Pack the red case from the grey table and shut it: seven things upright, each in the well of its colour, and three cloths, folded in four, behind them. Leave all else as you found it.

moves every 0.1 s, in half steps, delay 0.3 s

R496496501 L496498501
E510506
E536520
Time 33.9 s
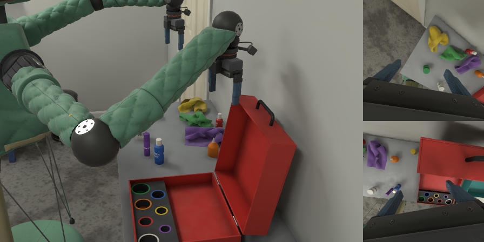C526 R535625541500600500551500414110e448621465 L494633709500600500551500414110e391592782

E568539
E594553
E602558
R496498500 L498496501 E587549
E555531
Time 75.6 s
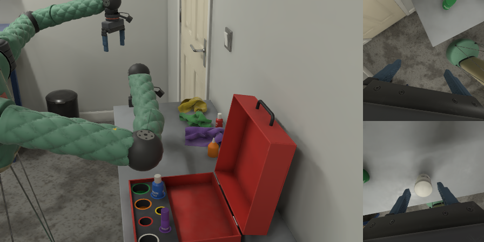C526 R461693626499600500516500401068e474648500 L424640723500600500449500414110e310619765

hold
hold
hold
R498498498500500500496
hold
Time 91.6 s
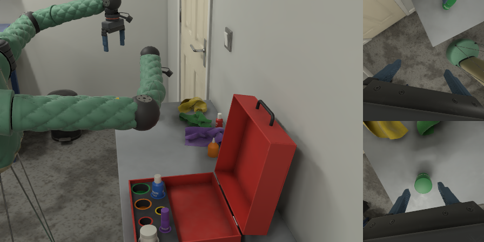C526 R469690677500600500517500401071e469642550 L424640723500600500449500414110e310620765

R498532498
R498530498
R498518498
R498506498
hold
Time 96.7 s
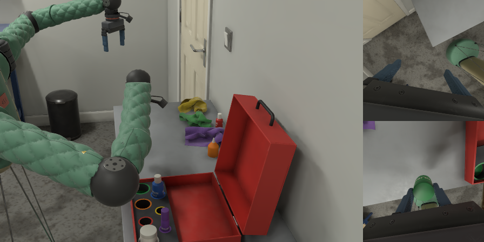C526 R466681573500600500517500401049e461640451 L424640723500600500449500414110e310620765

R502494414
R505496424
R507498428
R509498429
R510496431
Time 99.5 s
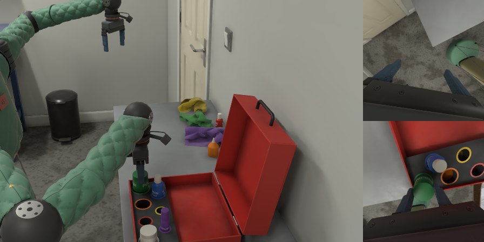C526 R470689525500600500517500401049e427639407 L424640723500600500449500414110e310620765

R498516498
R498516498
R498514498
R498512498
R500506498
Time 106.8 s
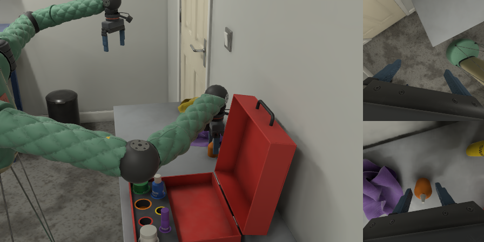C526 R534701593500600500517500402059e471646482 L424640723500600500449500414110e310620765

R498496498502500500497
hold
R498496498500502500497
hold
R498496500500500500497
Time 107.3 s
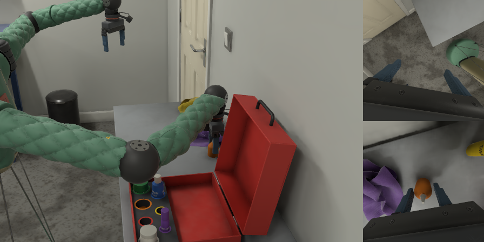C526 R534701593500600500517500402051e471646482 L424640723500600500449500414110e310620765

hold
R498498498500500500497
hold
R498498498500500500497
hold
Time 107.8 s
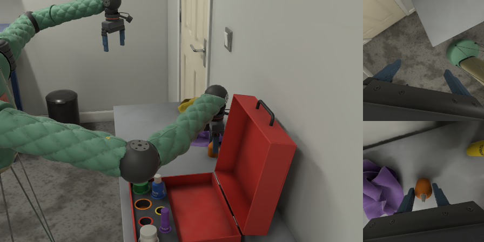C526 R534701593500600500517500401045e471646482 L424640723500600500449500414110e310620765

R498496498500500500497
hold
R498496498500500500497
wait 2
R498490498
R496480498
R493464495
R491452491
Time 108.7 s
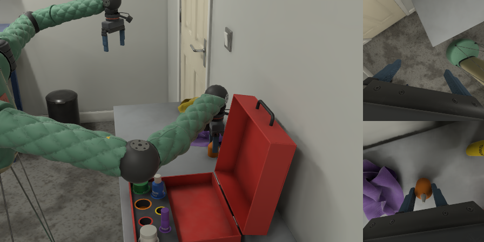C526 R534701593500600500517500401039e471646482 L424640723500600500449500414110e310620765

R488442486
R482442482
R470448466
R459456453
R449462437
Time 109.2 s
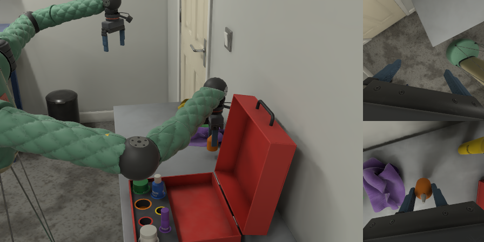C526 R533692592500600500517500401039e472642480 L424640723500600500449500414110e309620765

R442466428
R437470422
R437470424
R437470424
R437470424
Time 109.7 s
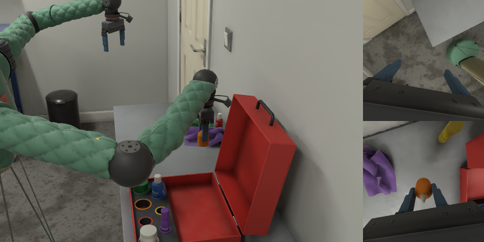C526 R522681579500600500517500401039e467637464 L424640723500600500449500414110e310620765

R437472424
R437474422
R441478420
R443480419
R447484419
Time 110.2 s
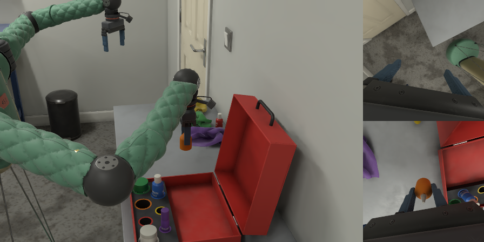C526 R505674559500600500517500401039e458635443 L423640723500600500449500414110e309620765

R449488421
R453492422
R454494418e442490434
R456496416
R456496418
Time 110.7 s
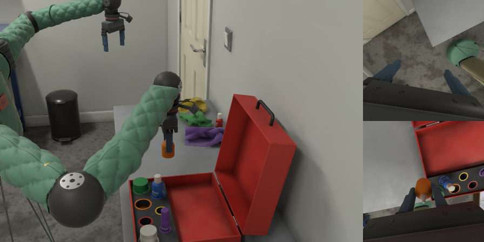C526 R491670539500600500517500401039e444633423 L423640723500600500449500414110e309620765

R458498418
R458498418
R464506429
R471518444
R482534464
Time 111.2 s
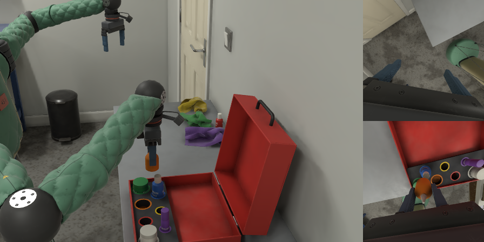C526 R479669518500600500517500401039e425631405 L423640723500600500449500414110e309620765

R493548477500500500500
R499556492
R502556498
R502552500e505514505
R500544498e504510502
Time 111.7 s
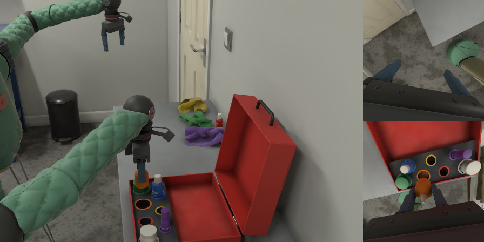C526 R473676505500600500517500401039e412632395 L423640723500600500450500414110e310620765

R498532498e504508502
R498520498
R498506498
hold
hold
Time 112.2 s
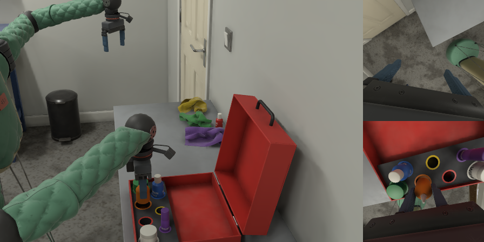C526 R474689505500600500517500401039e411635395 L424640723500600500449500414110e310620765

hold
hold
R498498500
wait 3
R498502500
R498506500
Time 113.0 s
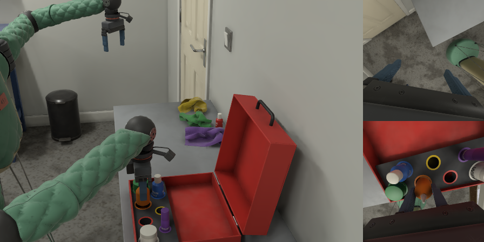C526 R474690505500600500517500401039e411635395 L424640723500600500449500414110e310619765

R500510498
R500514498
R498516498
R498516498
R498516498
R498518498
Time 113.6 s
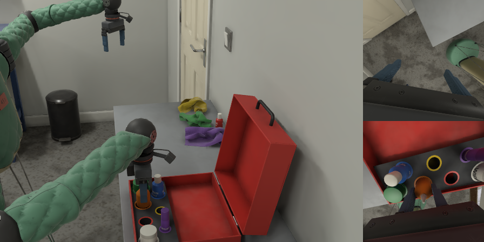C526 R474693505500600500517500401039e412636395 L424640723500600500449500414110e310619765

R498516498
R498516500
R498512500
R498506498
R498504498
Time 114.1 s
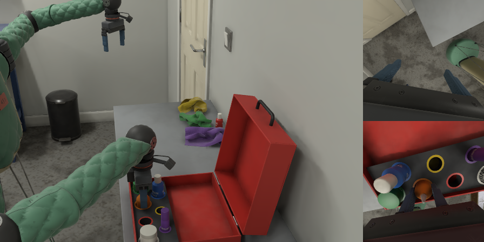C526 R474698505500600500517500401039e411638395 L424640723500600500449500414110e310619765

hold
hold
R498504498500500500512
hold
hold
hold
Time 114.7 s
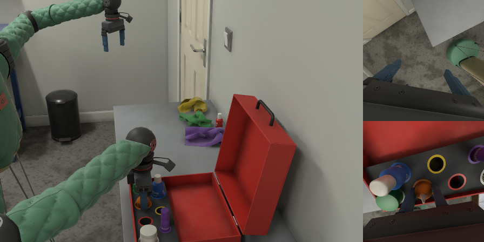C526 R474699505500600500517500401039e411638396 L423640723500600500449500414110e310619765

hold
hold
hold
R498496498
R498486498
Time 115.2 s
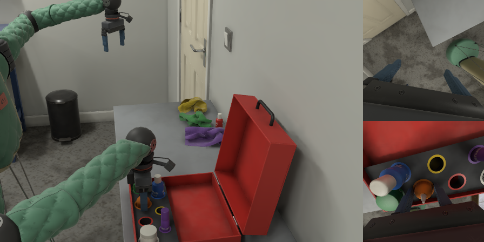C526 R474699505500600500517500401051e411638396 L423640723500600500449500414110e310619765

R498466498
R498448498
R498436498
R498432500
R502432504e517478508
R504444515500502498500
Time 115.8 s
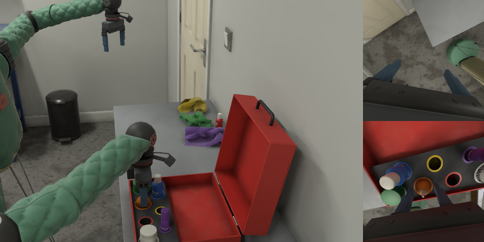C526 R474693505500600500517500401051e411636395 L424640723500600500449500414110e310619765

R513458538501506494500
R523470561501510490500
R532482581499512488500
R537486591500514486500
R538488597502514486500
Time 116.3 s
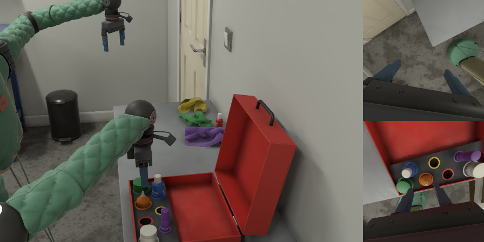C526 R475678509502600500515500401051e416632398 L423640723500600500450500414110e310620765

R538488597502514484500
R539488595500514484500
R543490592500516484500
R549492580500516482500
R558494573500518480500e561498582
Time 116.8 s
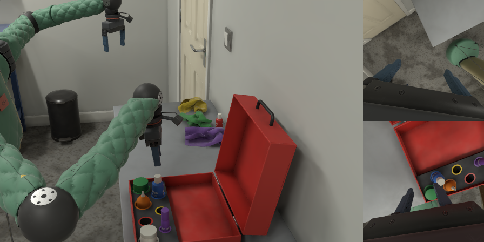C526 R485675533514599499503499400051e436635415 L424640723500600500449500414110e310620765

R565494560498518480500
R568496551496518479497
R574498539494520479497
R582500534494522479500
R587500527495522477500
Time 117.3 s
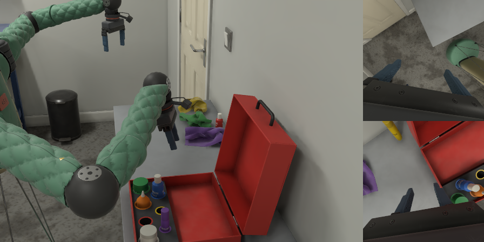C526 R500673554529596495487499401051e453635435 L424640723500600500449500414110e310620765

R590502523493522477500
R590502521493522477500
R590500521493522475500
R584502518493520477497
R577506515494518479500
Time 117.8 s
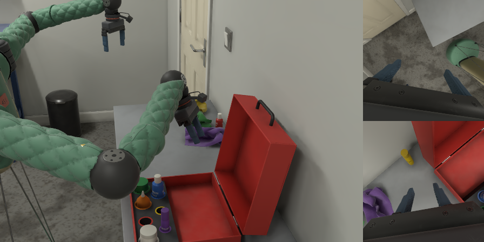C526 R522674564544588482467497405048e463634452 L424640723500600500449500414110e310620765

R562516506496514485500
R547526496497508490500
R534534488
R524536483
R516528486
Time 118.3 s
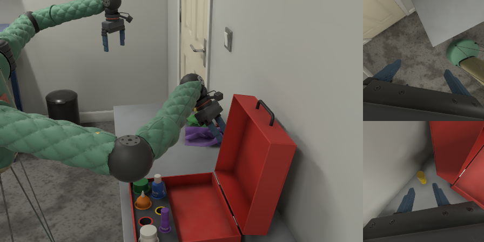C526 R543676569554578469451499413045e469634467 L424640723500600500449500414110e310620765

R509518491
hold
hold
hold
hold
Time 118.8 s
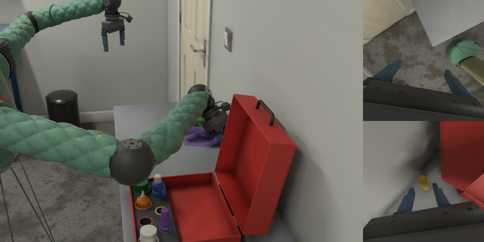C526 R550685566556576468450500413045e469637468 L424640723500600500449500414110e309620765

R503504494
R509510491
R516520488
R520526484500502500500
R522530483
R522528485
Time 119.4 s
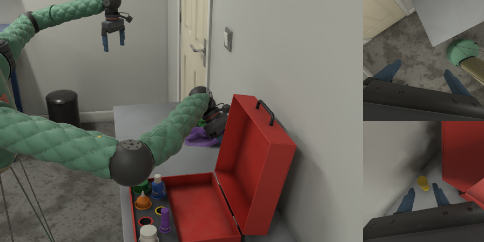C526 R551686566556576468450500413045e468638467 L423640723500600500449500414110e310620765

R518522486
R511514489
hold
hold
hold
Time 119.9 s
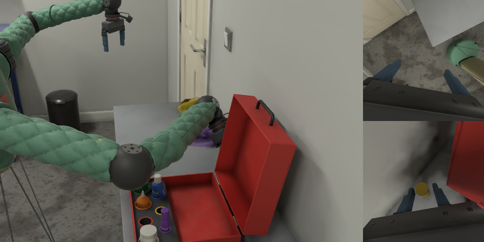C526 R557694562555577467449500414045e468641468 L424640723500600500449500414110e310620765

R498498498
R498498498500500500496
hold
hold
R498496498502500500496
hold
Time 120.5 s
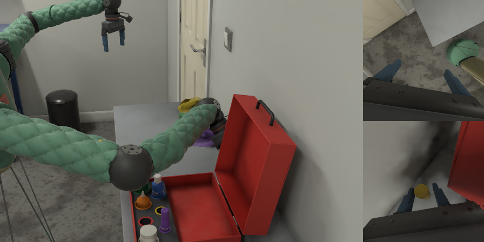C526 R557695562555576467449500414044e468641467 L424640723500600500449500414110e309620765

R498498498500500500496
hold
R498498498500500500496
R498496498
R498496498500500500496
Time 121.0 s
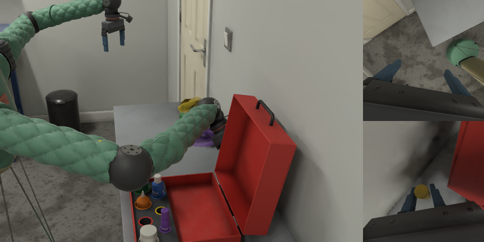C526 R557695562555577468449500414033e468641467 L424640723500600500449500414110e309620765

hold
R498498498500500500496
hold
hold
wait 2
R496490500
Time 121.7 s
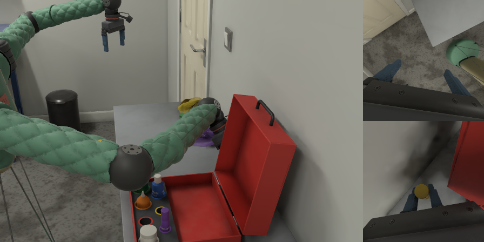C526 R557695562555577467449500414026e468641467 L424640723500600500449500414110e309620765

R490482503
R483468506
R477458507
R469454508500498500500
R461456505500496500500
R446458499500494500500e496494485
R432460494500492500500e491498475
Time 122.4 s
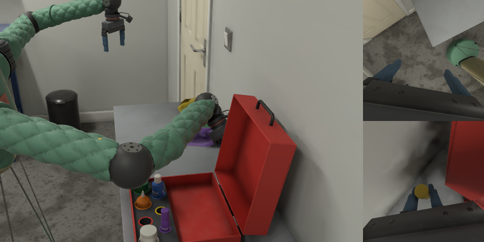C526 R554690563555577467449500414026e468639467 L424640723500600500449500414110e309620765

R422460493500488500500
R419460490500488500500
R417460486500488500500
R424464481500486500500
R431468469500484502500
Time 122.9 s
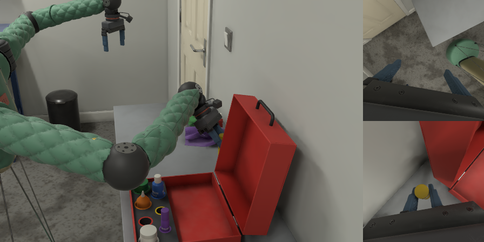C526 R540679564558576471455500410026e466635460 L424640723500600500449500414110e309620765

R437470458500484502500
R444472447502484500500
R449474435500482500500
R457478426500480500500
R461480423500480500500
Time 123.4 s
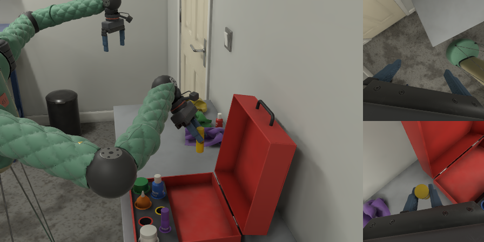C526 R520670558561577479468500405026e459631445 L424640723500600500449500414110e310620765

R464482419500482500500
R462484417500482502500
R462486417500484502500
R462488417500488500500
R462494415500492500500
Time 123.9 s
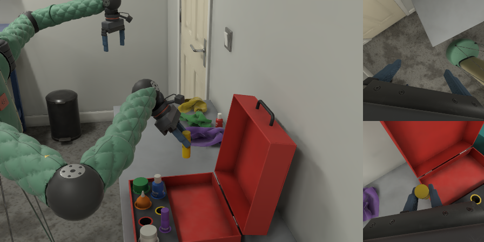C526 R509665539564576490485500401026e443628422 L423640723500600500449500414110e310620765

R464498415500494500500
R466500413
R466502413
R467508421
R471516428
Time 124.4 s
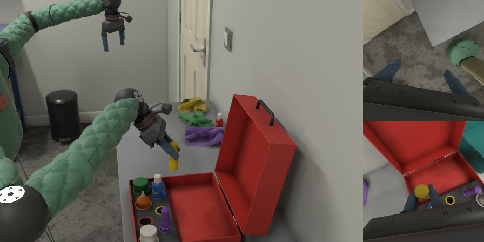C526 R499663517564577497495500400026e421627401 L423640723500600500449500414110e310620765

R478530449
R488542470
R496554487
R499558494
R498554498
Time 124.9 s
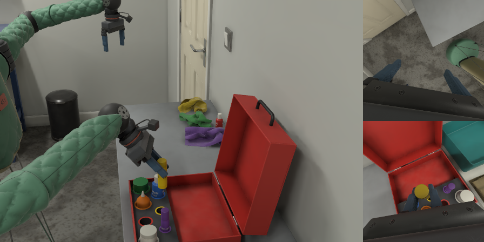C526 R492667499564576497496500400026e399627388 L423640723500600500450500414110e310620765

R496544500e508508503
R496532500e508500501
R498518498e506500501
R498508498e506506503
hold
